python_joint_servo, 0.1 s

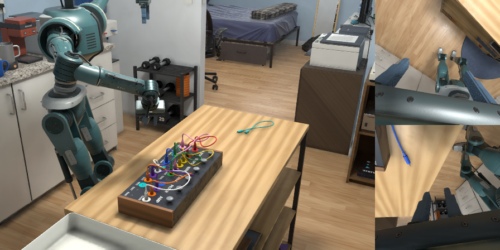R joints 82 71 -104 94 120 -64 93, 413 -309 946, -9 52 -85, -99 -14 2, 28. L joints -21 126 52 116 -49 96 -129, 331 252 1266, 0 0 -100, 0 -100 0, 110. Torso joints 479. Base. Camera 622 -1843 1621, -3 91 -41, 100 4 1
right.servo_j([1.435, 1.235, -1.820, 1.643, 2.097, -1.119, 1.615])
right.gripper.move(0.028)
left.servo_j([-0.363, 2.193, 0.906, 2.024, -0.853, 1.673, -2.258])
left.gripper.move(0.110)
torso.move(0.479)
base.move(0.000, 0.000, 0.000)

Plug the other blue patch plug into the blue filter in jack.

right.servo_j([1.357, 1.095, -1.781, 1.470, 2.306, -1.102, 1.485])
left.servo_j([-0.363, 2.193, 0.907, 2.023, -0.851, 1.674, -2.258])
